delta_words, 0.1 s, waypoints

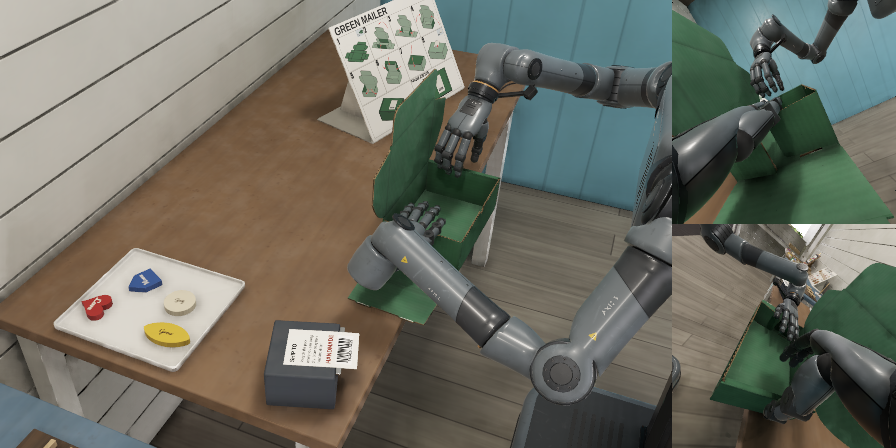R 279 794 1282, -4 100 -7, -65 -8 -75, 68, tips 16 5 124, 27 88 125, 6 91 125, -16 89 121. L 177 891 1085, 36 85 39, -24 49 -84, 27, tips 54 -104 73, 33 -143 97, 6 -153 101, -22 -145 96. Base. Camera 1682, 0 60 80, 100 -1 0

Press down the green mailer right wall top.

R left 30 down 4 near 41 tipaway 3 cw 16 tipright 3 open 1t500499500i500500500m500498500r500500500 L right 2 down 9 near 1 tipaway 0 open 1t501500500i500500500m500499500r501504503 B500500500
